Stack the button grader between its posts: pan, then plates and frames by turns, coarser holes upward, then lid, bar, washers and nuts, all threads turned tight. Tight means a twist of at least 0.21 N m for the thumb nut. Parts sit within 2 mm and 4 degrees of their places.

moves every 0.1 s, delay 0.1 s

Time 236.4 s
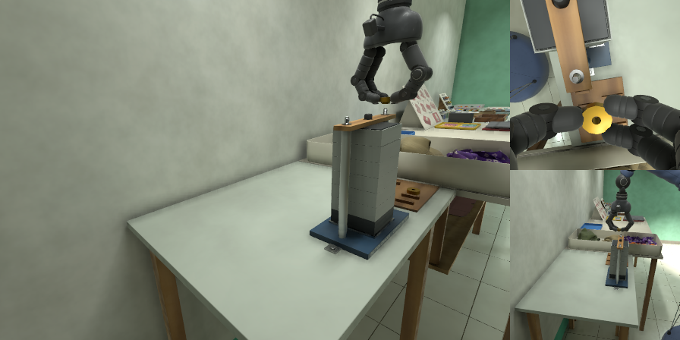C517 R568510390500600500451500587017t500478659i515517660m485518660e655398450

R498494491
hold
hold
hold
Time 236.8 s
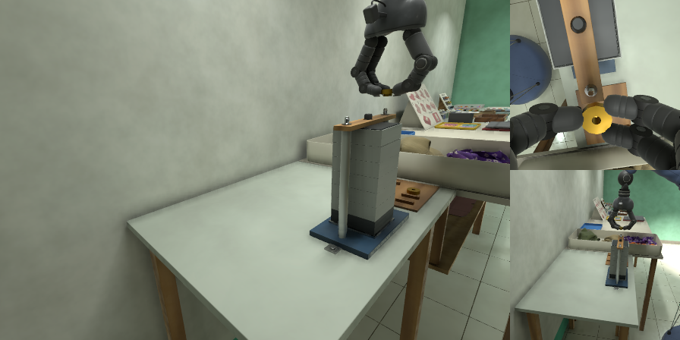C517 R567507386500600500451500587017t500478659i515517660m485518660e652395448

hold
hold
R496502492
R493505487
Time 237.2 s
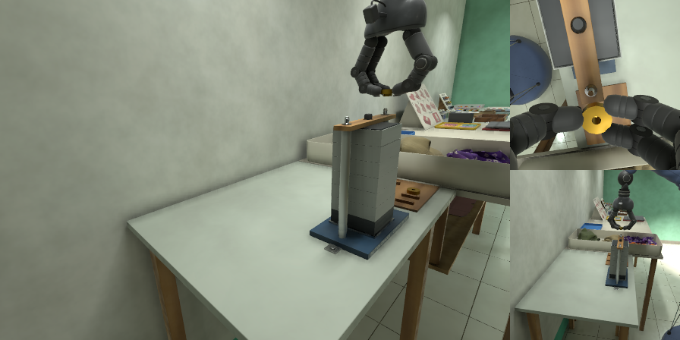C517 R567507385500600500452500587017t500478659i515517660m485518660e650395448

R494507490
R499507496
R501506499
R501506499
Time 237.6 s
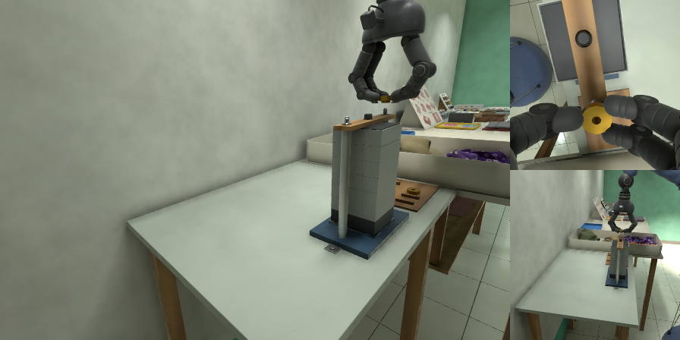C517 R565510382501600500452500587017t500478659i515517660m485518660e647396447

R501505498
R501505498
R500504499
R500504499
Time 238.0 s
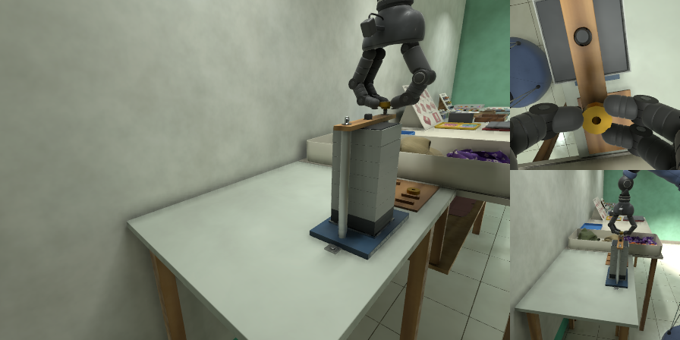C517 R565513382500600500452500587017t500478659i515517660m485518660e646398448

hold
R501499498
hold
hold
R501499499500520500500t500506497i500496498m500494497e502501501
